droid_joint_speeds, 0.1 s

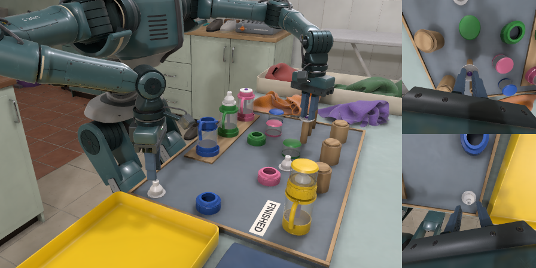R joints 105 84 -130 138 -108 73 -147, 272 -312 874, 0 0 -100, 39 -92 0, 34. L joints 85 27 -94 82 -94 83 -56, 519 116 903, 0 0 -100, -93 37 0, 15. Torso joints 404. Base. Camera 692 -854 1291, -43 79 -43, 88 48 0

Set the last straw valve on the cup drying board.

[0.00, 0.01, 0.00, 0.01, -0.01, 0.01, 0.01, 0.69, 0.00, 0.01, 0.00, 0.02, 0.00, 0.00, 0.01, 0.94, 0.000, 0.000, 0.000, 0.00]
